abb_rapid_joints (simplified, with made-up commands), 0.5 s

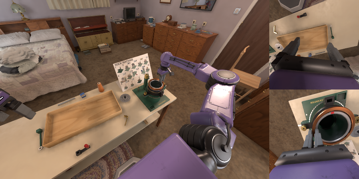R joints 119 75 52 79 -53 -100 31, 498 -555 969, 0 -6 -100, -1 100 -6, 10. L joints 159 25 19 93 -5 -89 18, 509 268 1150, 0 0 -100, 45 89 0, 94. Torso joints 768. Base. Head -32 47. Camera 118 -43 1484, 58 -36 -73, -53 -85 0
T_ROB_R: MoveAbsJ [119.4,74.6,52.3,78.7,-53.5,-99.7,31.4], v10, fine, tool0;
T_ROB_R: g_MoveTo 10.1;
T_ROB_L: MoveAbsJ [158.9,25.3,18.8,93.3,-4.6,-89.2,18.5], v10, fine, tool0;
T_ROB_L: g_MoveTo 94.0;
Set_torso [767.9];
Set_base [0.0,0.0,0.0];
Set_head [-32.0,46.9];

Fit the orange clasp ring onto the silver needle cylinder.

T_ROB_R: MoveAbsJ [119.4,74.6,52.3,78.7,-53.5,-99.6,31.4], v10, fine, tool0;
T_ROB_R: g_MoveTo 25.0;
Set_base [0.1,0.0,0.0];
